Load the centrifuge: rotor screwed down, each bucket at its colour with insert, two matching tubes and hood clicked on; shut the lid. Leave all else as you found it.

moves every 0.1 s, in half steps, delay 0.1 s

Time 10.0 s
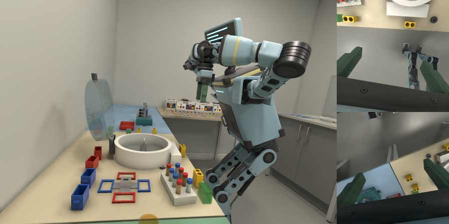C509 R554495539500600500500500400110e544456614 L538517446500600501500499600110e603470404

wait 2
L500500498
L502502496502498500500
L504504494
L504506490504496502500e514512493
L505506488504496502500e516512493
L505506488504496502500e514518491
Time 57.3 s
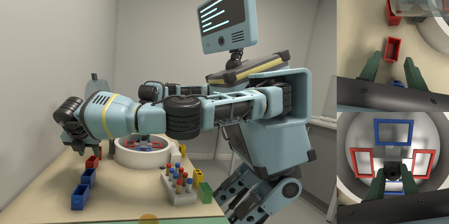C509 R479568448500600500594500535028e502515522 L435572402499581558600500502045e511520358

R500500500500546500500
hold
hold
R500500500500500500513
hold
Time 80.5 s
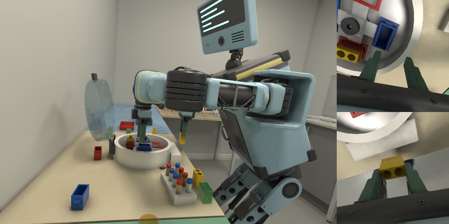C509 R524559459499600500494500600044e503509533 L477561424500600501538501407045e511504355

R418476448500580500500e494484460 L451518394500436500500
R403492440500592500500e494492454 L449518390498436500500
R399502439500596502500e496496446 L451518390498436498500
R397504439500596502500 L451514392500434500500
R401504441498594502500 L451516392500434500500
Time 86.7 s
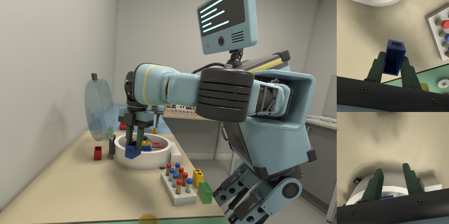C509 R484567498500600500598500519037e518510568 L478556395499600500589501454030e526502334

R505520616 L498496622500546500500e438490585
R504514586 L492500625502546500500e440496595
R502508554 L490500623502546500500e447498601
R501504524 L490500623502544500500
L490502623500544500500
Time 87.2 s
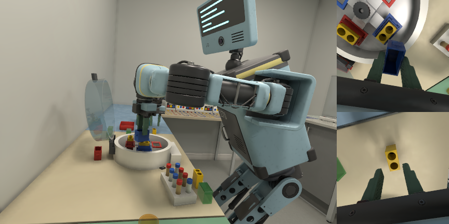C509 R485571525500600500598500519037e535510585 L478554431501600501558500418030e508500363

R500500500 L490502623500544500500
L491504617502544502500e479498607
L493520598502536502500
L493538572500528502500
L496544540500516500500
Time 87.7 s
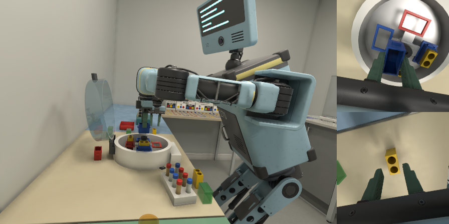C509 R485571525500600500598500519037e535511584 L476556459501600501526500403030e503501386

L499536514
L500520502
hold
hold
hold
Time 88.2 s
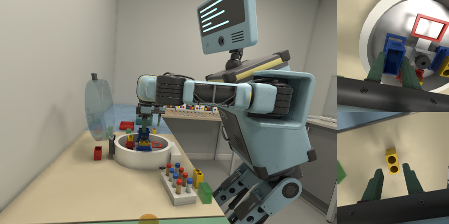C509 R485571525500600500598500519037e535511584 L476564465501600501519500402030e503506392

L500508498502504502500
L500516496502506502500
L500522496500504502500
L500524498
L500526500
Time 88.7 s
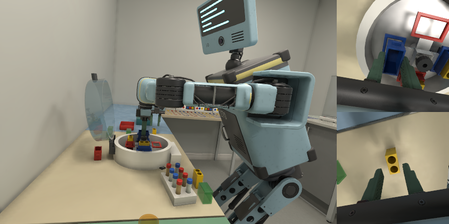C509 R485571525500600500598500519037e535511584 L476568464499600501516502401030e503508391

L500528500
L500524500
L500518500
L500510498
hold
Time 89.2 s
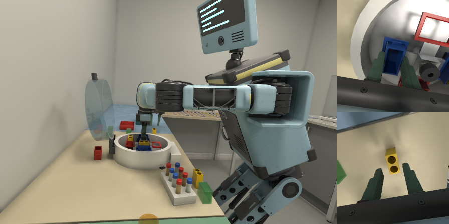C509 R485571525500600500598500519037e535511584 L476573464499600501516502401030e503511391

hold
R498512500
R498524500
R498532500
R498534500500502502500
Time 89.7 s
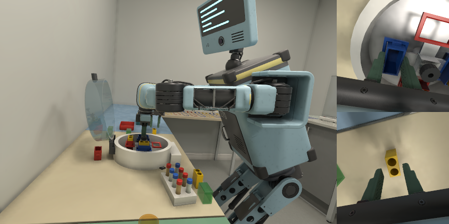C509 R485575525500600500598500519037e534512584 L476573464499600502516502401030e503511391

R500526500
R500514500500500500477 L500502500500500500512
hold
hold
hold
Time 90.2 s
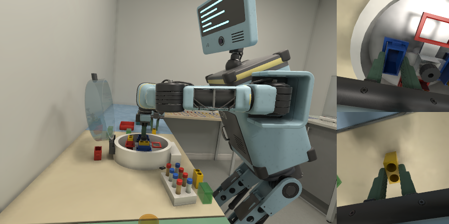C509 R485579525500600500598500518023e534514584 L476573464500600502516502401030e503511391

hold
hold
L500498500
L500484500
R500496500 L498466498
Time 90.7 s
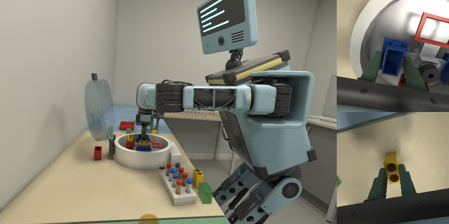C509 R485579525500600500598500518023e534514584 L476573464500600502516502401042e503511391

R500484498 L500446498e498464496
R500466496500498500500 L504436496500498500491
R499442488500492500500e492474496 L511452479500490500500
R495424476500482500500e484466491 L522480455500482500500
R492430446500462500500 L535502426500470500500
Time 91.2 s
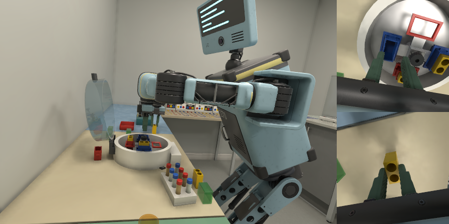C509 R485570524499600500598501522023e534511584 L478561461499600501521502402033e503504388

R488448418500442500500 L546510406500462498500
R483468399502428500500 L551514394500458498500e525504391
R481480387500420500500 L555514389500456498500e535500388
R483486383500416500500 L557514389500454498500
R483486383500414500500 L557514389500454498500
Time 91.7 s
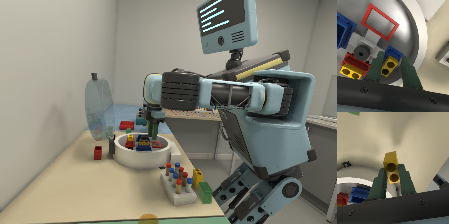C509 R481559499500600500567500574023e519506570 L490563435499600501555502416033e508504362

R483486383500414500500 L555516389498454498500
R483486387498418500500 L553514391498456498500
R485488401498428500500e464488412 L551512398500458498500e576500410
R486490419500440500500 L546512410500464498500
R491494444500458502500 L533508436500474500500
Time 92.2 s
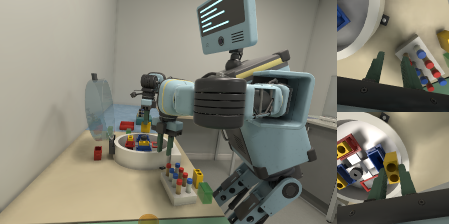C509 R476555468500600501495499600023e504504540 L506567404500600501585501448033e530506330

R494496466498474502500 L520504461500484500500
R497498486498488500500 L509502484498492498500
hold
R500500500
R500500500500500500500 L500500500500500500500
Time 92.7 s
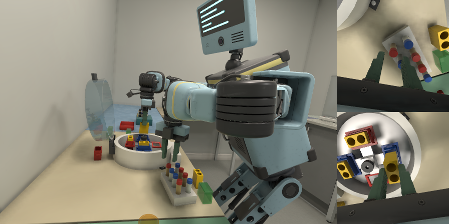C509 R476555463500600500483500598023e503504536 L509568399500600501589500454033e535507326

R500502500
R498510498
R498518496
R498522498498500498500
R500524500
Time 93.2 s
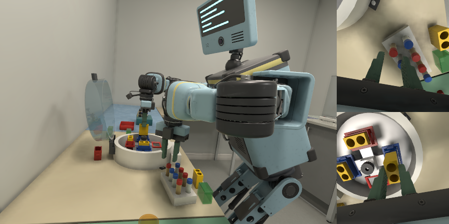C509 R475557463500600500482500598023e503505535 L509568399500600501589500454033e535507326

R500530500500500500500
R500538500
R500554500
R498562500
R500572500
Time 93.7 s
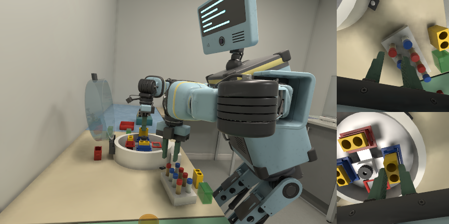C509 R475564463500600499482501598023e503509535 L509568399500600501589500454033e535507326

R500568500
R500558500
R500546500
hold
R500538500
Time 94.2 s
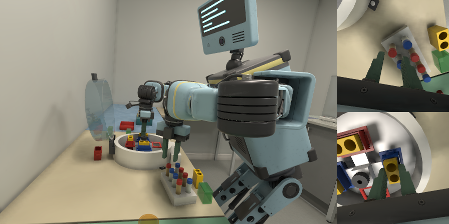C509 R475569463500600499482501598023e503512535 L509568399500600501589500454033e535507326

R500522500
R500506500
R500502500
hold
hold
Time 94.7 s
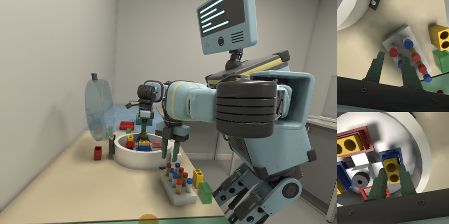C509 R475569463500600499482500598023e503511535 L509568399500600501589500454033e535507326

hold
L500514498
L500528498
L502538500
L500540500
L500530500
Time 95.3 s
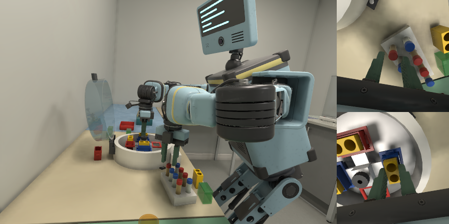C509 R475569463500600499482501598023e503511535 L509574399500600501589500454033e535510326

R500504500500500500512 L500516500500500502482
hold
hold
hold
R500498500
R500486500 L500498500500500500497
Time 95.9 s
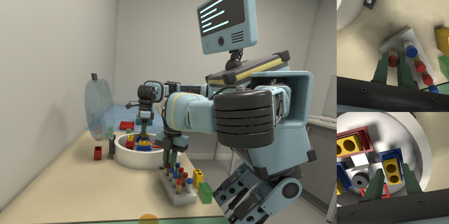C509 R475569463500600499482501598035e503512535 L509577399499600501589501455017e535511326

R498472502500502500500 L500494500
R495470512500510500500 L500482500
R491478526500520498510 L500466500
R482488549500536498500 L500440502e500468498
R471496573500554500500 L496424506e496460500
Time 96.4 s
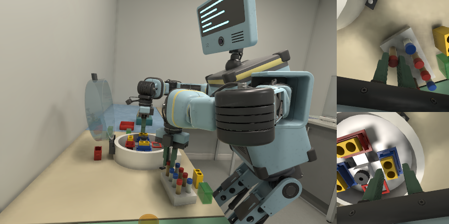C509 R474563467501600499493501600045e504509540 L509571399499600501589501454017e535507326

R462500594500572500500 L479434521500498498500e479468515
R459504608502582500500 L458454542e456478536
R451506612502586500500 L437462563500496500500
R447512611500586500500 L422464578500494500500
R441518603500586500500 L416464586500492500500
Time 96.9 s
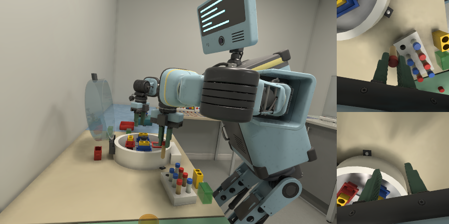C509 R463564493500600500560500580045e510509556 L499556409500600501590501457017e522501338

R436524595502582500500 L414464588500492500500
R438528579502572502500 L414464586500494500500e442476599
R447526565502560502500e498504498 L416464584500494502500
R462520544500542500500 L418464582500494502500
R477508525500524502500 L423470576500494502500
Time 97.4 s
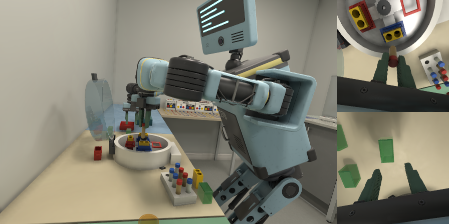C509 R447570515500600500597500525045e511511557 L475547432500600500593500463017e507496365

R490504510500510502500 L441494559500496502500
L460520538
L479536517500498502500
R500500498 L492536504
L498524500
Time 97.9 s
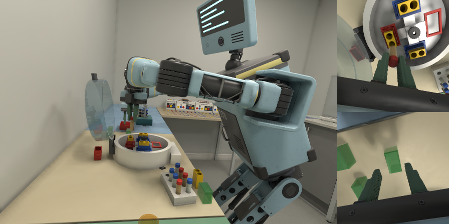C509 R445571517499600500598501518045e511511557 L464549444500600500594500465017e504498378

hold
hold
hold
L498508496502500498500
L498514494504502496500
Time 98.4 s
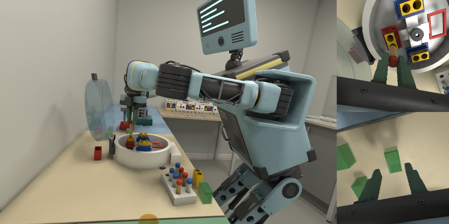C509 R445571517499600500598501518045e511511557 L464551444500600501594500465017e504499377

L498516496
L500514498e498500502
L500518500
L500524500
L502536500
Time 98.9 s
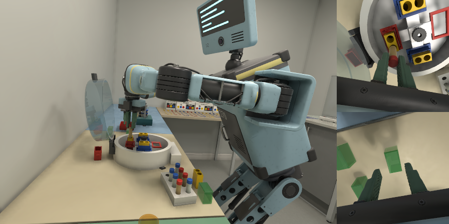C509 R445571517499600500598501518045e511511557 L463555443501600502594499465017e504500377

L500542500
L500538500
L500526500
L500516500
L500510500
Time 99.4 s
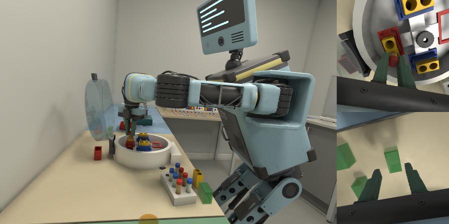C509 R445571517499600500598501518045e511511557 L463565443501600502594499465017e504506377

L500504500
hold
hold
L500504500500500500508
hold
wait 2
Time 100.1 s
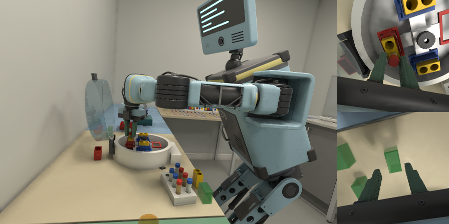C509 R445571517499600500598501518045e511511557 L463565443501600502594499465025e504506377

L500492500
L500478500
L500456500
L500438500e500462502
L508442494500500500507
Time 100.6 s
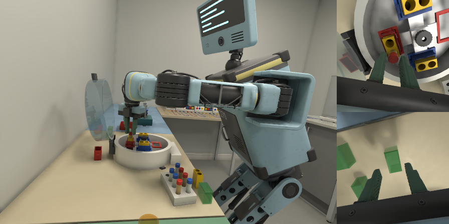C509 R445571517499600500598501518045e511511557 L463560443501600502594500465025e504504376

L523464483500498500500
L542494466500496500500
L564514449500494500500
L581526436500494500500
L589528432498494500500e536508410
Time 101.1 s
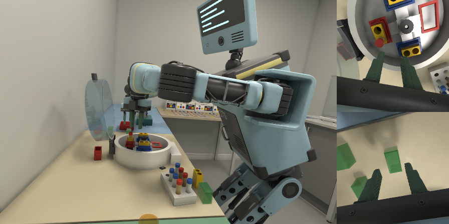C509 R445571517499600500598501518045e511511557 L472554436501600502594500467032e507500366

L591528430498492500500e542506412
L591528430500492498500e548510414
L593530428500494498500
L593530428498494500500
L589530432498492500500
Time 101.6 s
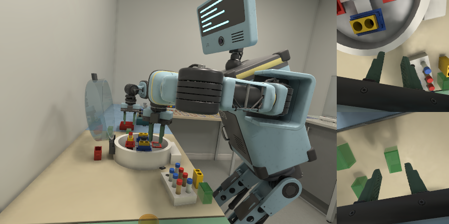C509 R445571517499600500598501518045e511511557 L496561417500600502596500473032e519503342

L583526436500492498500
L568522447
L544514464500498500500
L523508483
L510504494
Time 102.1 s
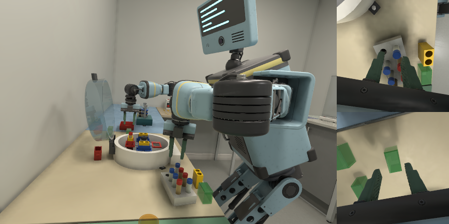C509 R445571517499600500598501518045e511511557 L517567402500600502598501478032e535507326

hold
hold
hold
L498512500
L498526500498498500500e494506504
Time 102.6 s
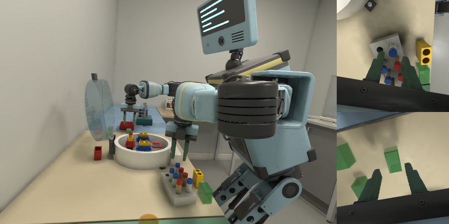C509 R445571517499600500598501518045e511511557 L517569401500600501598501478032e535507326

L500538500e494512504
L500540500e496518506
L500530500e500514500
L500516500500500500482
hold
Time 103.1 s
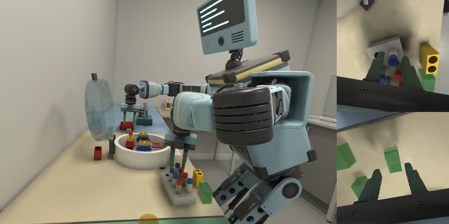C509 R445571517499600500598501518045e511511557 L517577401500600500598500479022e534511326

hold
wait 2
L500498500
L500494500
L500482500
L500464500
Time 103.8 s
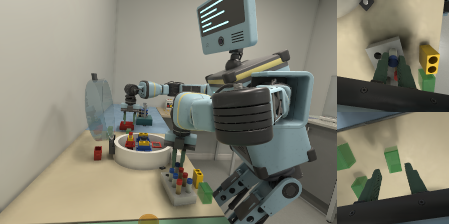C509 R445571517499600500598501518045e511511557 L517575401500600501598500479017e534510326

L500434500
L498410504
L487414515
L471434529500498498500e467462530
L446462553500494498500e444472553
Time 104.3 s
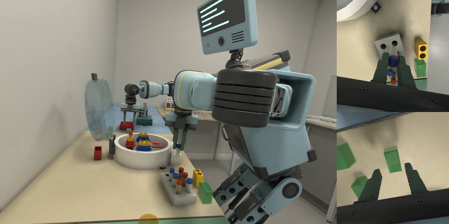C509 R445571517499600500598501518045e511511557 L515557403500600500598500479017e533503327

L423482574500494500500e429484571
L414490584500494500500e426494586
L412490586500492502500e434494589
L416490582502492502500e446492587
L423492576502494502500
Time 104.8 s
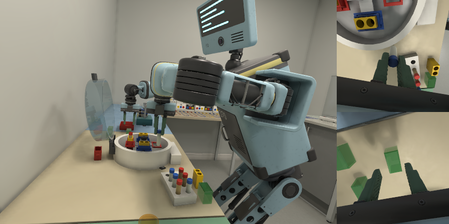C509 R445571517499600500598501518045e511511557 L492552426501600500599499486017e513497351

L442496555500496502500
L464498534500496502500
L483500515
hold
hold
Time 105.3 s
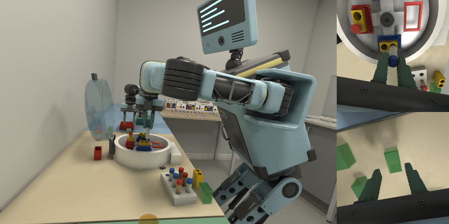C509 R445571517499600500598501518045e511511557 L484551434500600501599500489017e509497361

hold
L500510496502498500500
L500520494
L500526496
L500528500500498500500
L500536500
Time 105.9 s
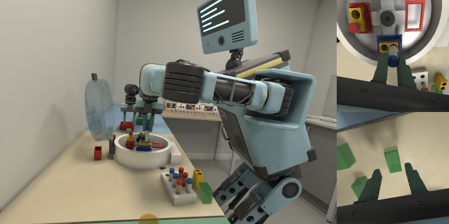C509 R445571517499600500598501518045e511511557 L484555434500600502600500490017e509499360

L500540500500500500500
L500536500
L500526500
L500516500
L500510500
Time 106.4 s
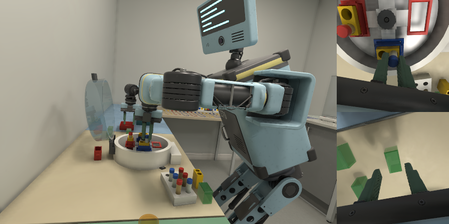C509 R445571517499600500598501518045e511511557 L484564434500600502600500491017e509505360

hold
hold
hold
L500504500500500500510
L500502500500500500508
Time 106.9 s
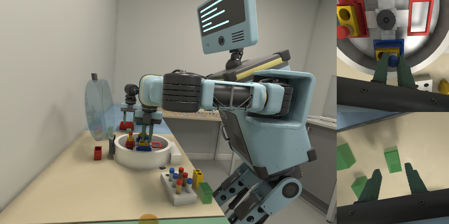C509 R445571517499600500598501518045e511511557 L484565434500600502600500491024e509505360

hold
hold
L500492500
L500480500e500482498
L500460500
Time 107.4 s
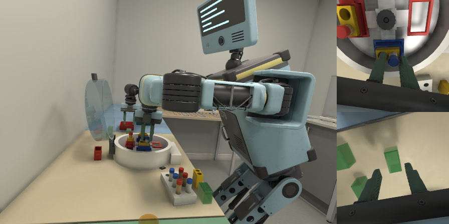C509 R445571517499600500598501519045e511511557 L484563434500600502600500491025e509504360

L500440500
L504442494500502500507
L513466479500504500500
L526494459500510500500
L539514438500516500500
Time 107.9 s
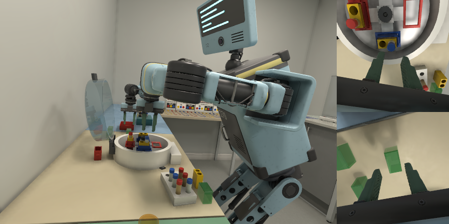C509 R445571517499600500598501518045e511511557 L486553431500600502599500488032e510499358

L550530422500520498500e544512422
L558536411498522498500e556514413
L560536407498524500500e566516413
L562536407500524500500e576518414
L558534411500522500500e580516422
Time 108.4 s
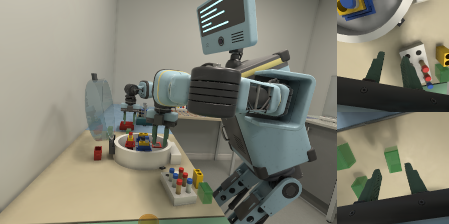C509 R445571517499600500598501518045e511511557 L502562406500600501594501467032e527503332

L554532417498520498500e581514430
L543526434498516498500e568508449
L528518455500510500500
L515510475500506500500
hold
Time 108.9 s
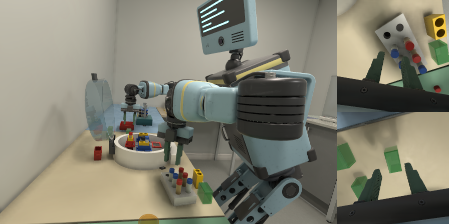C509 R445571517499600500598501518045e511511557 L511567391500600501589501455032e542505321

hold
hold
hold
L500512500
L500528500
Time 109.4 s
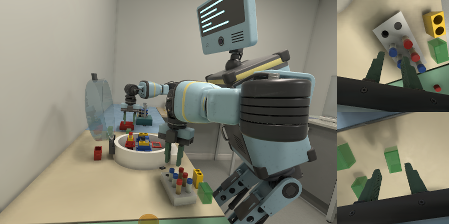C509 R445571517499600500598501518045e511511557 L511568390500600501589500455032e544505320

L500538500
L500540500
L500530500
L500516500500500500482
hold
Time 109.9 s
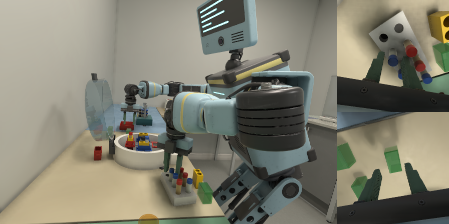C509 R445571517499600500598501518045e511511557 L512576390500600501589500455032e543509320

hold
hold
hold
L500498500500500502497
L500494500
L500484500
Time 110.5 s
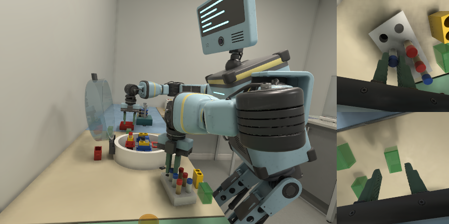C509 R445571517499600500598501518045e511511557 L512576390500600501589501455017e543509320

L500468500
L500444500
L498426504500502498500
L489434517500510498500
L476452533500520500500e459474528
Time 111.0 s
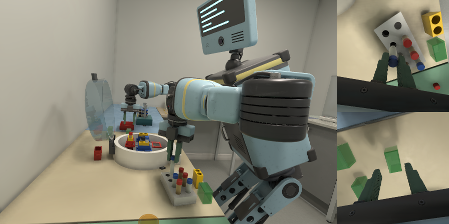C509 R445571517499600500598501518045e511511557 L511562392500600501588501452017e542504321

L457462556500534500500e436474545
L441464575500546500500
L434462585500552500500
L432460587500556500500
L432460589500556500500
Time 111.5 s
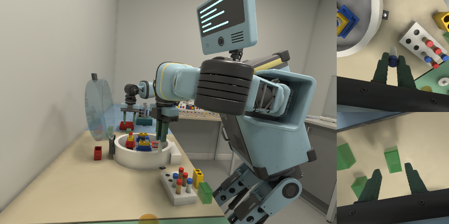C509 R445571517499600500598501518045e511511557 L497553409500600501565500424017e526499333

L432462589500554500500e438478591
L436466583502550500500e450478586
L443472573502546502500
L460498552500534502500
L473522531500520502500
